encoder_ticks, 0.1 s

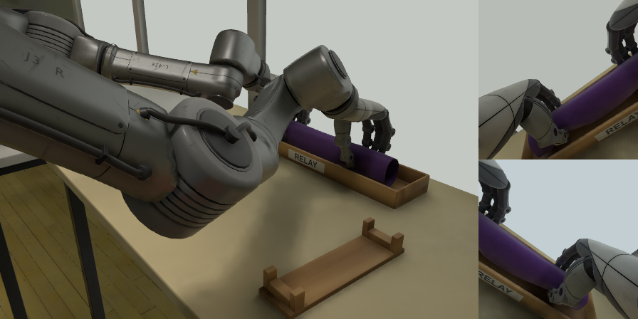R joints 49 16 -41 60 9 -52 49, 853 -121 47, 21 0 -98, 98 1 21, 38, tips 14 22 134, 25 77 135, 7 77 135, -12 77 132. L joints 56 17 -59 58 13 -53 66, 850 63 48, 21 1 -98, -98 -1 -21, 39, tips 14 -22 134, 25 -76 136, 7 -76 135, -11 -76 131. Torso joints 753. Base. Camera 216 -598 390, 54 73 -42, 80 -60 -2
2606,2231,1579,2729,2146,1456,2605,38,14,22,134,25,77,135,7,77,135,-12,77,132,2689,2238,1374,2703,2195,1447,2799,39,14,-22,134,25,-76,136,7,-76,135,-11,-76,131,753,0,0,2048

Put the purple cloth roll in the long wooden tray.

2602,2223,1576,2709,2137,1475,2609,24,15,34,132,25,72,135,7,74,135,-12,75,132,2683,2229,1371,2683,2184,1465,2806,24,15,-30,133,24,-72,135,7,-74,135,-11,-75,131,753,0,0,2048
